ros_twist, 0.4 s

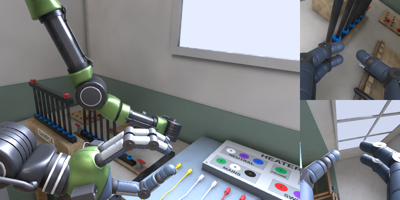R 405 -221 422, 97 0 25, -25 0 97, 30, tips 0 -24 146, 12 23 147, -12 23 147. L 355 421 132, -80 40 -44, 29 91 29, 18, tips 0 18 145, 12 -17 146, -12 -17 146. Base. Camera 357 -504 619, 8 94 -34, 100 -8 3

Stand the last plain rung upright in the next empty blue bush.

right_twist: {linear: {x: 0.000, y: 0.001, z: 0.000}, angular: {x: 0.00, y: 0.00, z: 0.00}}
right_gripper: {position: 0.030}
right_thumb: {thumb_x: 0.000, thumb_y: 0.000, thumb_z: 0.000}
right_index: {index_x: 0.000, index_y: 0.000, index_z: 0.000}
right_middle: {middle_x: 0.000, middle_y: 0.000, middle_z: 0.000}
left_twist: {linear: {x: 0.047, y: 0.051, z: -0.028}, angular: {x: 0.00, y: -0.61, z: 0.44}}
left_gripper: {position: 0.019}
left_thumb: {thumb_x: 0.000, thumb_y: 0.000, thumb_z: 0.000}
left_index: {index_x: 0.000, index_y: 0.000, index_z: 0.000}
left_middle: {middle_x: 0.000, middle_y: 0.000, middle_z: 0.000}
cmd_vel: {linear: {x: 0.000, y: 0.000}, angular: {z: 0.000}}
